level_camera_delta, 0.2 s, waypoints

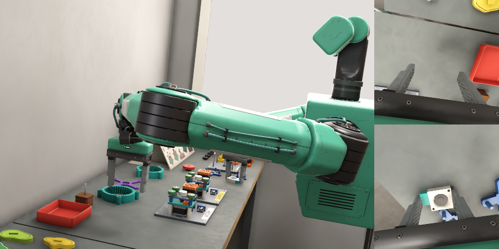R 241 478 1799, 0 100 0, -80 0 60, 53. L -122 364 1192, -1 100 0, -97 0 26, 80. Base. Camera 493, 2 15 99, 99 -10 0

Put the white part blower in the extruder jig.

R499467500500500500495 L500500500500500500500 B500500500
